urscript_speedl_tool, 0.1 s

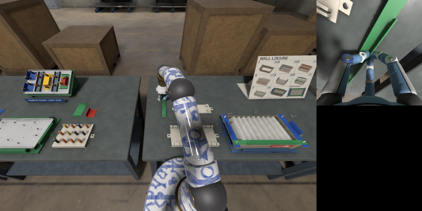R 29 656 636, -1 100 1, -100 -1 1, 0, tips 0 -7 146, 5 6 145, -5 6 145. Base. Head 0 49. Camera 1545, 0 75 66, 100 0 0

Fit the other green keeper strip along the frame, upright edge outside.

speedl(in_tool([0.102, -0.050, -0.125, 0.05, -0.02, 0.98]), a=5)
rq_move(218)
set_thumb([0.000, 0.000, 0.000])
set_index([0.000, 0.000, 0.000])
set_middle([0.000, 0.000, 0.000])
set_base([0.000, 0.000, 0.00])
set_head([0.00, 0.00])
